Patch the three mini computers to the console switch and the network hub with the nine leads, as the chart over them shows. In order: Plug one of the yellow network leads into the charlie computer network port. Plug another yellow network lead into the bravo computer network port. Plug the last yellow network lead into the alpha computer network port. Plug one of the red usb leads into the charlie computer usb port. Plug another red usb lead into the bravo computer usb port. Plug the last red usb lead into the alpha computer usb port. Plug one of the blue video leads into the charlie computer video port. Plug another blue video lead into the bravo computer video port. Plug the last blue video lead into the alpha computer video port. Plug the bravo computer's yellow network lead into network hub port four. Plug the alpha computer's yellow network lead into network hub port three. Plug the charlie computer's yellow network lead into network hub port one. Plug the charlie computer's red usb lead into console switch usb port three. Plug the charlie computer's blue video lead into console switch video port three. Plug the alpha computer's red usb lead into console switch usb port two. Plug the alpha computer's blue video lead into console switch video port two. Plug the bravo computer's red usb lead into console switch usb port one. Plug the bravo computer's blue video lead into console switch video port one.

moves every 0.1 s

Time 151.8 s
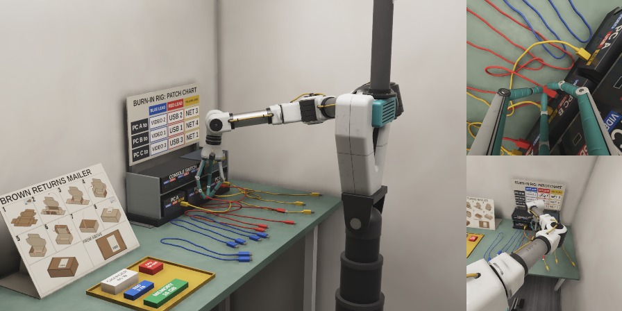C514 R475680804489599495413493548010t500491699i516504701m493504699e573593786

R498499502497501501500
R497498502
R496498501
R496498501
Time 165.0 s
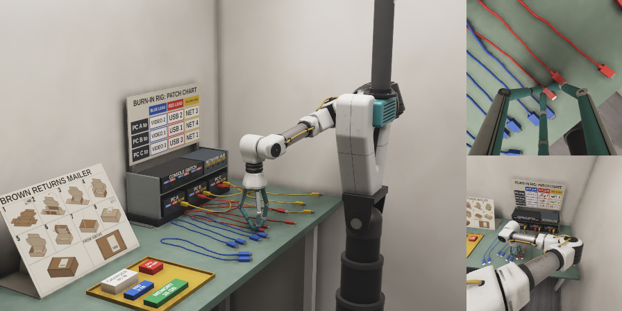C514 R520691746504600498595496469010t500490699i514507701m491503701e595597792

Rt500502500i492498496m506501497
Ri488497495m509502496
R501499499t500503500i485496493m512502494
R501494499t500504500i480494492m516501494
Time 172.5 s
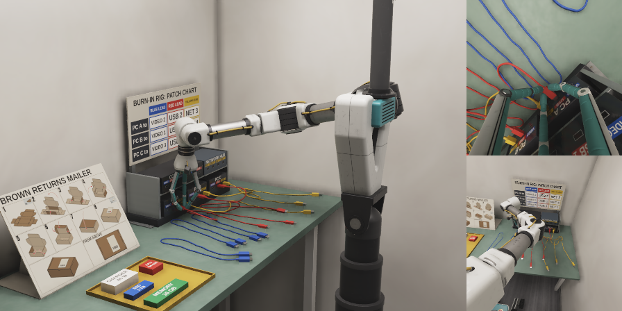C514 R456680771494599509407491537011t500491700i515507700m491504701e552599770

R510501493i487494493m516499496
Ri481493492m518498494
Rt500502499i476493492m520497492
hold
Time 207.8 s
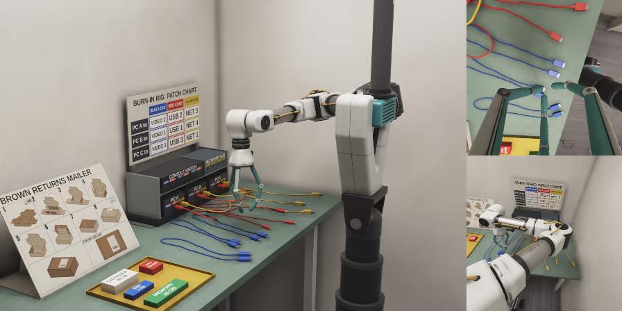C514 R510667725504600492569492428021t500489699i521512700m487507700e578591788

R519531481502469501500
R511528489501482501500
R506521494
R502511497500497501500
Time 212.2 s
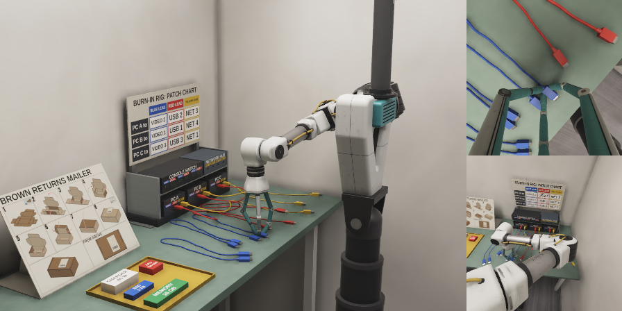C514 R522691734505600496589494454013t500491699i517509702m490504701e590600790

R500488500
R500476503500501501500
R499465508500503500500e507480507
R498457519500513500500e514473510
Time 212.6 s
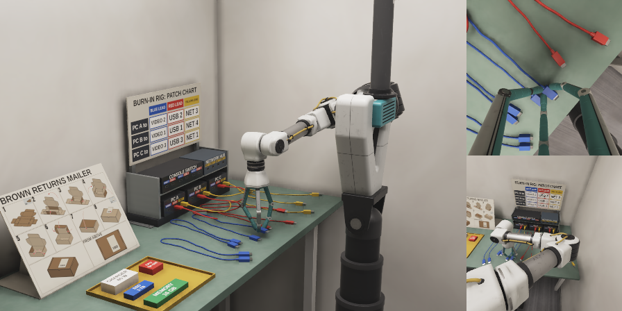C514 R522685735505600496588494453013t500491699i517509702m490504702e591596792

R496455529500523500500e519473510
R495461536499534500500
R495468539499541499500
R494477541499544499500
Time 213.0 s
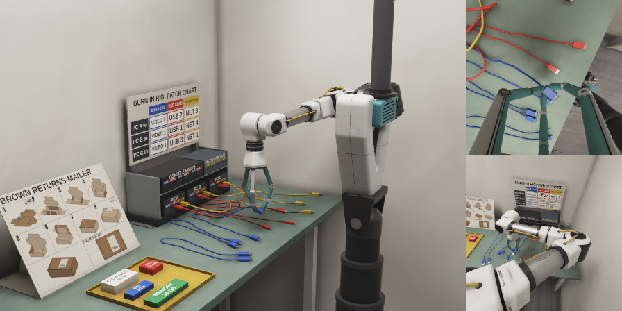C514 R520671747503600494567493426013t500491699i517509702m490504702e598589795

R494482541499545499500
R494487541500544500500
R494489541500544500500
R494492541500544500500
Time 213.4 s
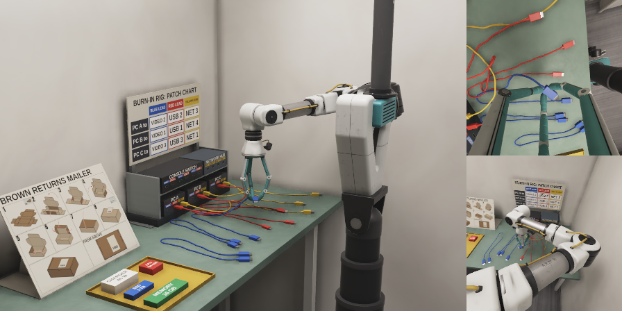C514 R518666761500600492520492402013t500491699i517509702m490504702e605586796

R494494542499544501500e516494502
R494495542500544501500
R494496542500544501500
R493498541500544501500
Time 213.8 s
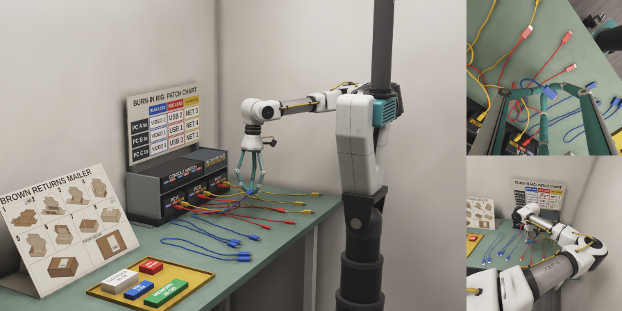C514 R515665776495600492468491406013t500491699i517509702m490504702e609585797

R493500542500544501500
R492501541500544501500
R491502541500544501500
R490504540500544501500e497500500
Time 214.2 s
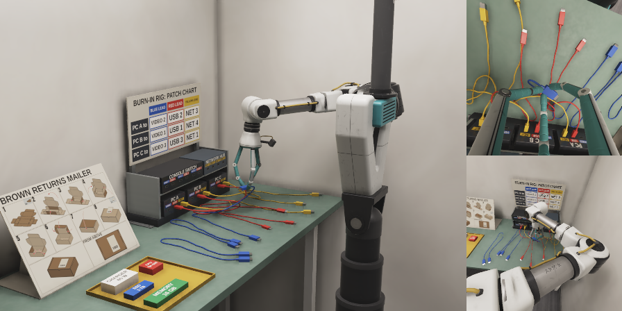C514 R512666791491599495425490434013t500491699i517509702m490504702e610585796

R489505540500544501500
R489507539500544502500
R487508538501544502500
R484513538501544501500
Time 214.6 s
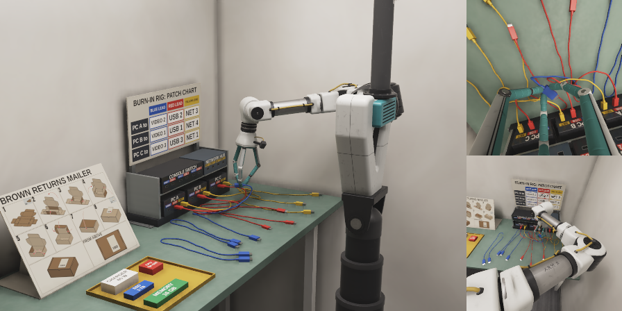C514 R508668806488599500402489481013t500491699i517509702m490504702e608586796

R480516538501543501500
R474520537501538501500
R470522535501529501500
R470521528501518501500e457510490
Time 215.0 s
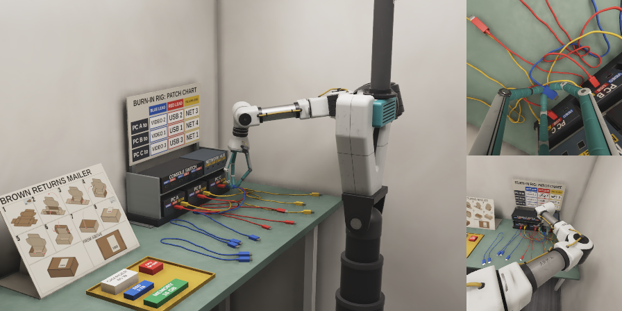C514 R500675819489599506404488526013t500491699i517509702m490504702e597591794

R472518522
R479511514
R485505508
R493501503
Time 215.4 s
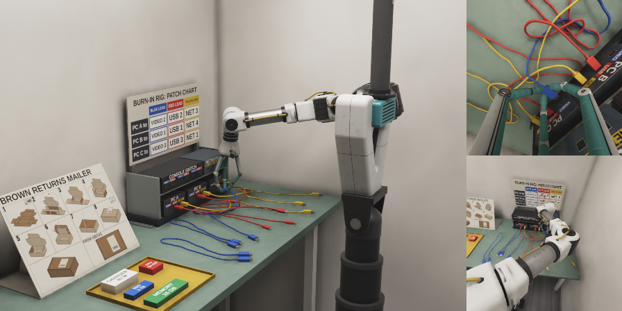C514 R491680826490599507407488534013t500491699i517509702m490504702e586593791

hold
hold
hold
hold
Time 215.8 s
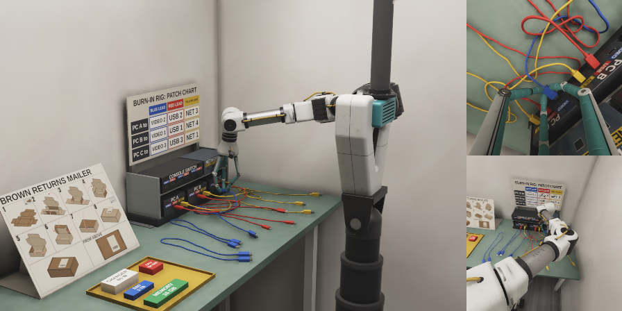C514 R491681827489599507407488533013t500491699i517509702m490504702e585593791

hold
hold
hold
hold
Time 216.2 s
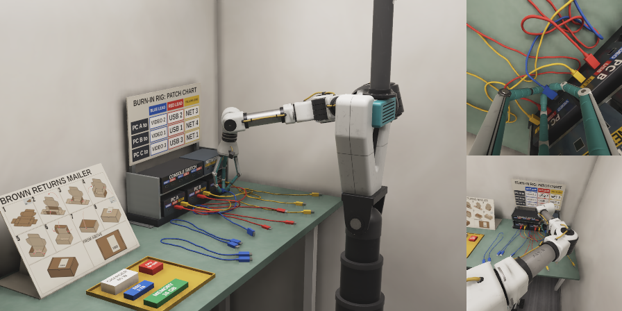C514 R491681827489599507407487533013t500491699i517509702m490504702e585593791

hold
hold
R499497500499501501500
R498496500498502502500
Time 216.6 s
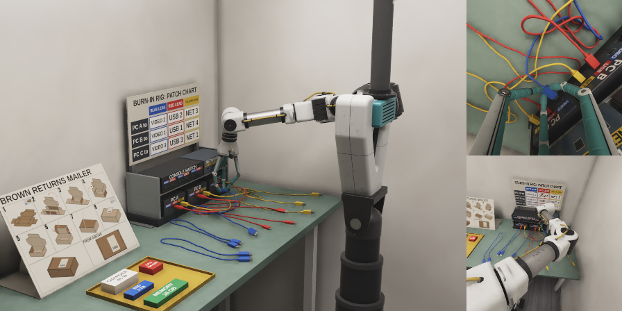C514 R491681827489599507407487533013t500491699i517509702m490504702e585593791

R498496500
hold
hold
hold
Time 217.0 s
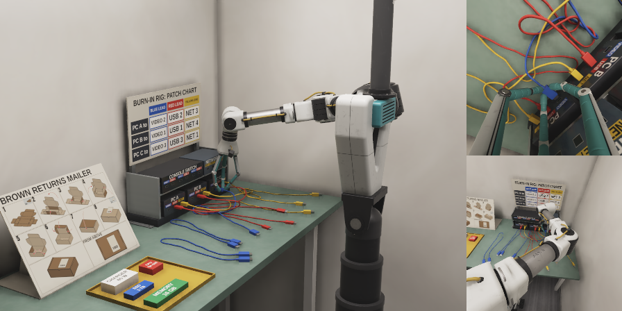C514 R490680827488599505407487535013t500491699i517509702m490504702e585593791

hold
R500498500
R499498500499500500500
R498498501
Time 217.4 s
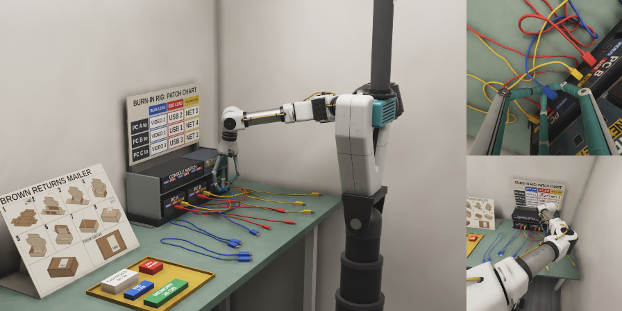C514 R490680827488599505407487535013t500491699i517509702m490504702e584593790

R497498501
R496498501
R496497501
R496497501
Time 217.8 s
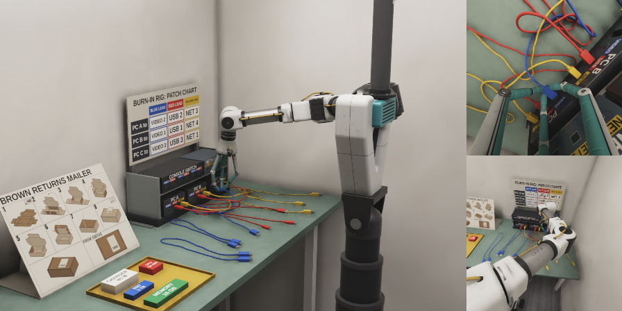C514 R488680828488599504407487535013t500491699i517509702m490504702e582593790

hold
R498498500
hold
hold
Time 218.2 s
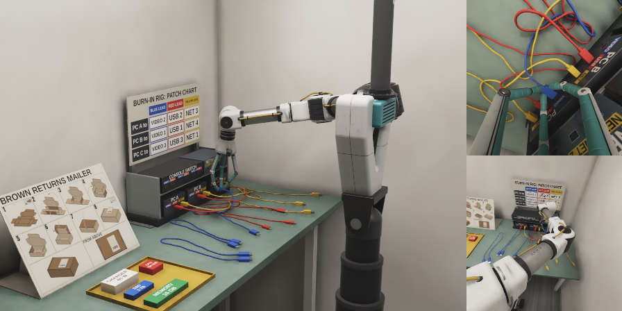C514 R488680828488599504407487535013t500490699i517508702m491504701e581593789

hold
Rt500519494i489498495m507499496
Rt500520494i485497494m510499495
Ri481497493m512500494
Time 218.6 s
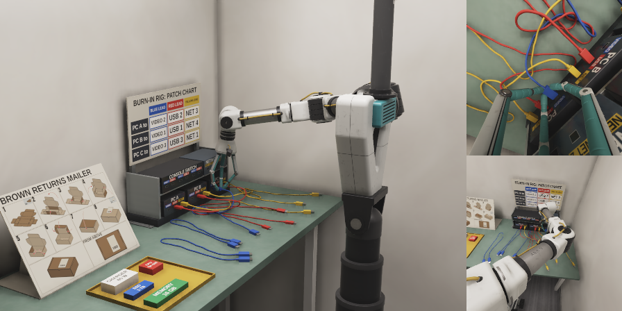C514 R488680828488599504407488535013t500493699i517510701m490506701e581593789

R498498499501500501500i476493492m517497493
Ri475491491m520493492
Rm523491491
hold
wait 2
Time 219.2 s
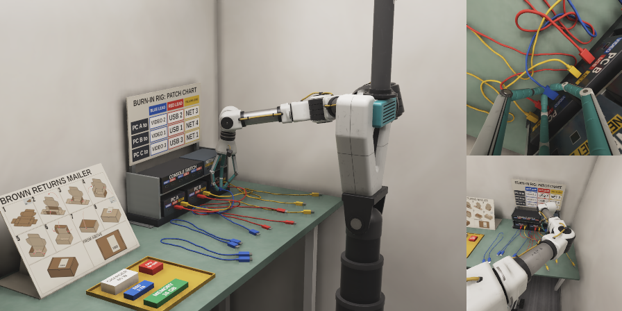C514 R488680828488599505407487535013t500494699i517511701m490506700e581593789

R495497501502500504500
R493497502504500506500
R491496503504500507500
R489496504504500507500
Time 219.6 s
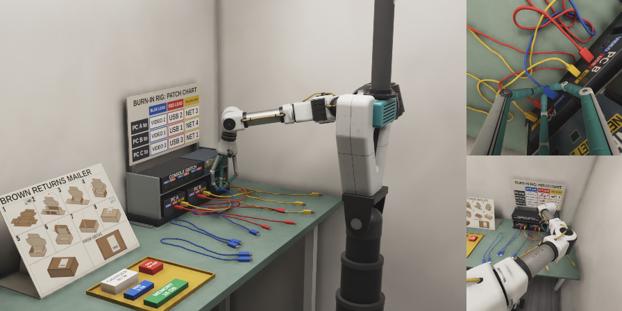C514 R488680829484599507408483535013t500492700i518509701m491505700e584594790

R488496504
Ri488498498m507499499
R489495502i482499497m510499499
Ri476499495m513499497
